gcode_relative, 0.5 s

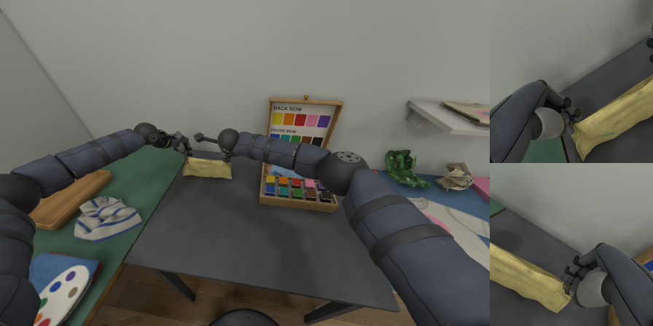R 663 134 900, 5 16 -99, 100 -2 5, 0, tips 17 47 122, 25 57 126, 6 55 124, -10 43 55, -22 42 50. L 675 308 899, 4 -16 -99, -99 11 -6, 0, tips 16 -66 114, 25 -46 123, 5 -39 118, -10 -43 56, -22 -42 51. Base. Head 5 42. Camera 134 8 1370, 74 7 -67, 9 -100 0

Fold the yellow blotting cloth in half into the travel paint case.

G4 P0
